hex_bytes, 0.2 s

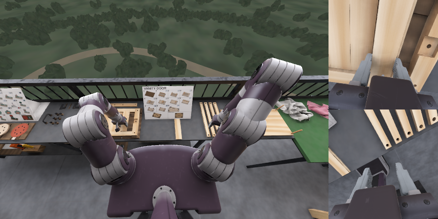R 349 710 301, 0 100 1, 95 0 -31, 53. L -344 851 380, 0 100 5, 100 0 1, 47. Base. Camera 905, 0 85 53, 100 0 0

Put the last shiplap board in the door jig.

8008008008008008006F07F87FF8228017C37FF9AE800800800
